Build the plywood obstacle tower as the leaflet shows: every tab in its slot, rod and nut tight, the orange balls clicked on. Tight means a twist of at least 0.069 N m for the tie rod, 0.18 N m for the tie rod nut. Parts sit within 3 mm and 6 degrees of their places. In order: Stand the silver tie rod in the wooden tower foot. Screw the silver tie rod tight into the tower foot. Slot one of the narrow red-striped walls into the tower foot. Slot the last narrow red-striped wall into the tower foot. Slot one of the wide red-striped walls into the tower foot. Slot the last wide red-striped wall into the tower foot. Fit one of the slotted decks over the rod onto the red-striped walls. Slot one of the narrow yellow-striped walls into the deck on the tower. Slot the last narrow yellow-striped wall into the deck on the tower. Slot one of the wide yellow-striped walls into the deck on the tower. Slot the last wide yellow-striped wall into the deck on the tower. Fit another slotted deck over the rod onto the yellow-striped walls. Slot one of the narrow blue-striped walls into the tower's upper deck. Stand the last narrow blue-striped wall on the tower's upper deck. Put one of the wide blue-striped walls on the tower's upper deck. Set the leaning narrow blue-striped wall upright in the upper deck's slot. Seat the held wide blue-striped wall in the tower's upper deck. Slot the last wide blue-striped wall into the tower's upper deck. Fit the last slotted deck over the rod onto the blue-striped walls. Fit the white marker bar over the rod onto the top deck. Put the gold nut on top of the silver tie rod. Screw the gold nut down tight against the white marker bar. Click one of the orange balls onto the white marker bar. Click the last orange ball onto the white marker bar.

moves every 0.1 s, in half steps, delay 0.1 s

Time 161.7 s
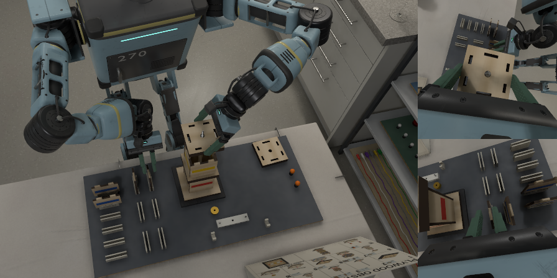C558 R468784395514582445403500475023e415698379 L510731399447584486474499596103e588680465

L500554500
L500546500502500499500
L500532500
L501518502
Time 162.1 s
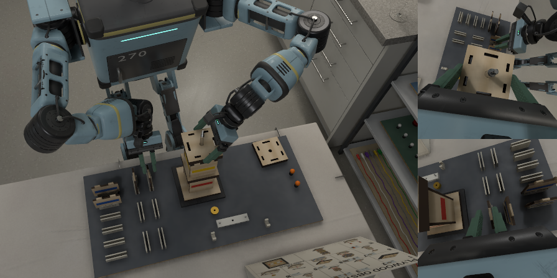C558 R468784395514582445403500475023e415698379 L510742398447584487474499596103e588685464

L501506502
L500500500
hold
hold
hold
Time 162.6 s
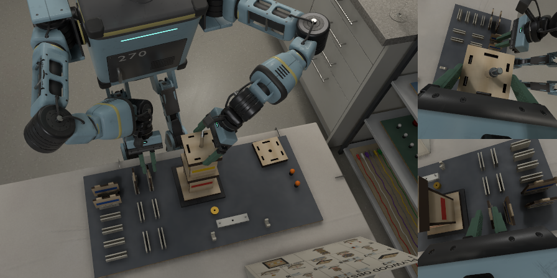C558 R468784395514582445403500475023e415698379 L510744399447584487473499596103e588687464

L498500501
L498502501
L498506501
L501510502
L501512502
L500512500
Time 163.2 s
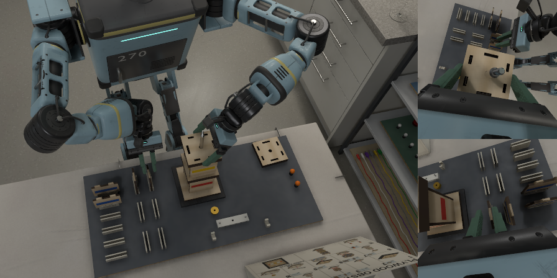C558 R468784395514582445403500475023e415698379 L510746399447584487473499596103e588687463

L498510501
L498510501
L500510500
L500508500
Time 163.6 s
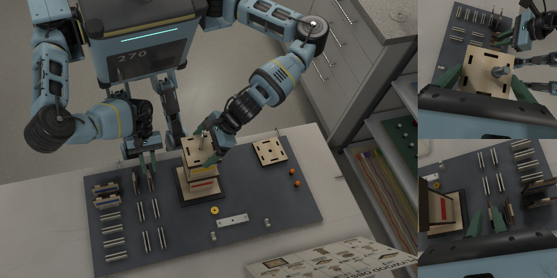C558 R468784395514582445403500475023e415698379 L510748398447584486473499596103e588688463

hold
hold
R501512496 L499504503499500498510
R498526494501502502500 L499502503
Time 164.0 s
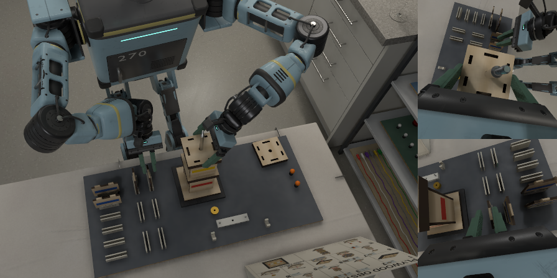C558 R468784395514582445403500475023e415698379 L510748399447584486474499596105e588689463

R496538495e492534503 L499498498500500500500
R497542497503500501500e482548504
R499538496e486540503
R500528500500500500478 L503498501
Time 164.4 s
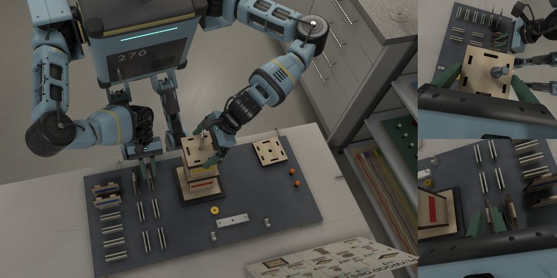C558 R467793394512583446403499476023e414705380 L510748399447584486474499596110e588688463

R501514502 L509484503
R501504502 L518474504
L528468508500504500500
L537468511500508500500
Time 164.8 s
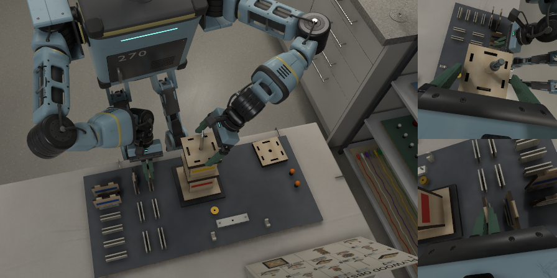C558 R467795394512583445403499476006e414708380 L512745399447584486474499597110e589687465

L547480514499514498500e513492525
R500498500 L554494518499520498500
R500486500 L560506522499528498500
R500468500 L564516527499534496500
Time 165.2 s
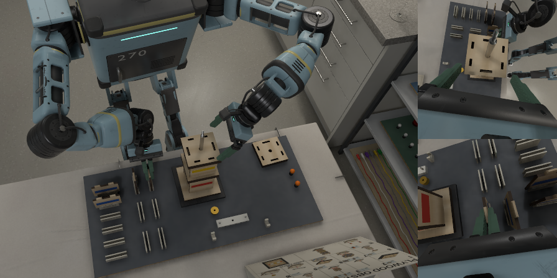C558 R467795394513583446403499476006e414708380 L523741403447584492486500599110e592686471

R500442500 L560526526499536496500
R501426502500498500500 L551538527499536496500
R505422509501490502500 L548544528499536496500
R515422518503482503500 L548546528499536496500
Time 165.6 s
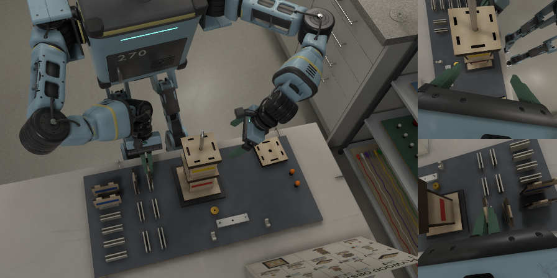C558 R468782395514583446403499474006e411700379 L535747409448585505513502599110e594691475

R520430527504474505500 L548546528501536496500e501512502
R523438532506468506500 L548548528501536496500
R525442536506466506500 L545546527499536496500
R525444536506466506500 L545548527499536496500
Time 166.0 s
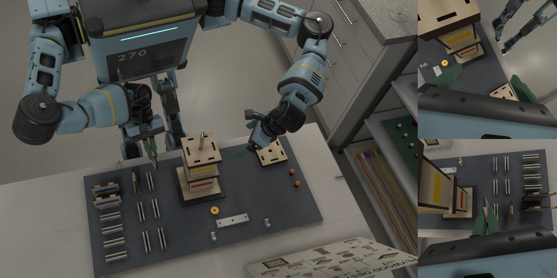C558 R473767401522586453411498455006e411687379 L546757415454587518540502592110e595695476

R527444537506464506500 L548548528499536496500
R527444535506466506500 L548546528499536496500
R525442536506466506500 L549546526499536496500
R525442536506466506500 L549546526499536496500
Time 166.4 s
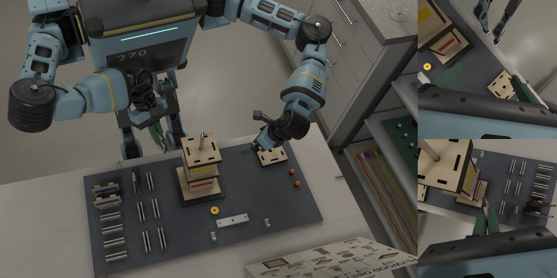C558 R479754409529589464426497433006e411676381 L556768421462588528563502578110e595699477

R525442536506466506500 L547546526499536496500
R525444538506466506500 L549546528499536496500e501508502
R527444537506466506500 L549546526499536496500e501506502
R532444532506468504500 L548546524497534497500
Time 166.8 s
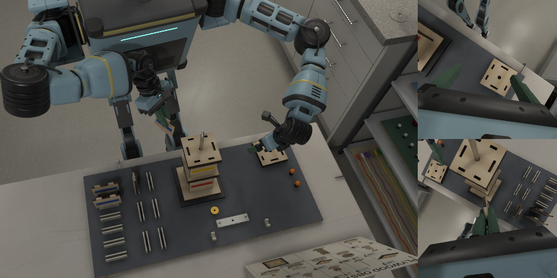C558 R484741417533591476446498416006e411666384 L567778427473589536582502558110e595702477

R550450517503480503500 L546544525499534496500
R570464502502496499500e546480516 L543542521499532496500
R585478484499512496500 L533542516499524496500
R591490469496522493500 L523544511499516498500
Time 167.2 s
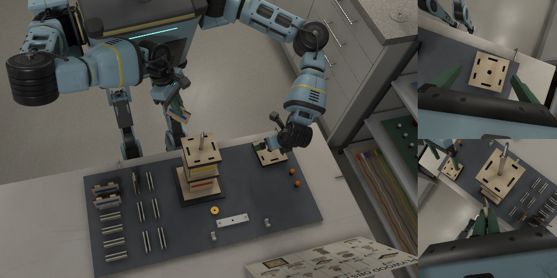C558 R497731419535592482455500411006e416660387 L576787431484590540593501536110e595705477

R588498462495528491500 L510542505
R584500461494532489500 L502532499
R568498463494536489500 L500518500
R548498467493536492500e546496523 L500506500
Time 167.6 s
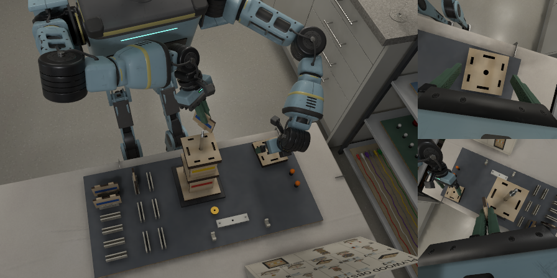C558 R515731411535589472437500423006e431661391 L578795432486590541595500532110e594709476

R526498470494536494500e534494520
R512498473494536494500e525492517
R506500475494534496500
R504498475494534496500
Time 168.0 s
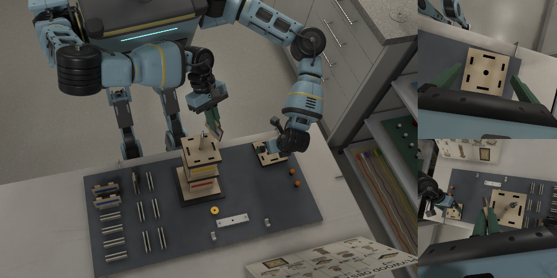C558 R521730405529587459418500443006e439660395 L578796432486590541595500532110e593709476

R502500476494536496500
R502498476494534496500
R502500480495530497500
R501502485495524497500
